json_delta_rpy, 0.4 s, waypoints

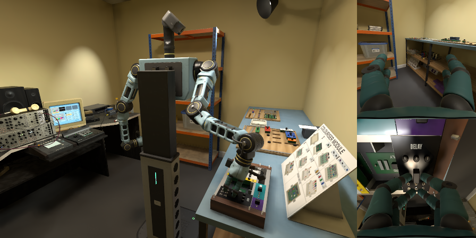R -295 -443 923, -2 26 -97, -100 5 4, 15, tips 19 -16 130, 19 15 131, -19 10 130, -19 -9 130. L 204 261 848, 83 -54 10, -55 -84 4, 112, tips 19 66 131, 19 -66 131, -19 -66 131, -19 66 131. Base. Camera -933 -528 1401, 86 42 -28, 43 -90 -2

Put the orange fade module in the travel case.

{"right": {"position": {"x": -0.3, "y": 0.4, "z": 9.4}, "grip": 0.14, "thumb": {"thumb_x": 0.0, "thumb_y": -0.3, "thumb_z": 1.0}, "index": {"index_x": 0.0, "index_y": 0.6, "index_z": 0.0}, "middle": {"middle_x": 0.0, "middle_y": 6.2, "middle_z": 1.0}, "ring": {"ring_x": 0.0, "ring_y": -7.3, "ring_z": 1.0}}, "left": {"position": {"x": -0.1, "y": 0.1, "z": 0.0}}}
